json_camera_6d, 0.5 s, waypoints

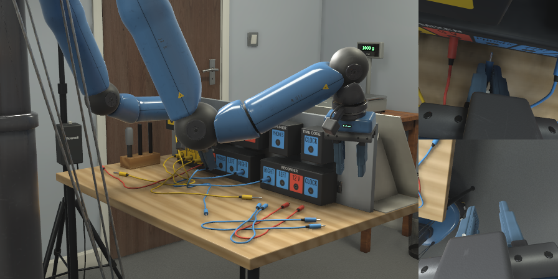R 298 60 1226, 12 91 40, 89 8 -44, 34. L 3 85 1946, 32 84 43, 63 15 -77, 11. Base. Camera 500, 0 -98 -19
{"right": {"position": [0.298, 0.060, 1.226], "rotation": [0.434, -0.413, 0.801, 0.893, 0.083, -0.441], "gripper": 0.034}, "left": {"position": [0.003, 0.085, 1.946], "rotation": [0.709, -0.517, 0.480, 0.627, 0.148, -0.765], "gripper": 0.011}, "base": [0.000, 0.000, 0.000]}

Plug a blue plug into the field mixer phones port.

{"right": {"position": [0.298, 0.060, 1.225], "rotation": [0.434, -0.414, 0.800, 0.893, 0.082, -0.443], "gripper": 0.034}, "left": {"position": [0.004, 0.084, 1.945], "rotation": [0.709, -0.514, 0.482, 0.626, 0.146, -0.766], "gripper": 0.000}, "base": [0.000, 0.000, 0.000]}
